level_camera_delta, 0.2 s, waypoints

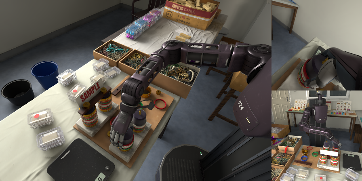R 5 582 285, 11 99 -9, -51 -2 -86, 66, tips 15 2 104, 18 84 105, 5 78 105, -11 85 102, -24 84 88. Base. Camera 693, 6 73 68, 100 -8 0

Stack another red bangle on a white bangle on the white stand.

R500500500500500500485t499505500m500493499r500500500l500500500 B500500500
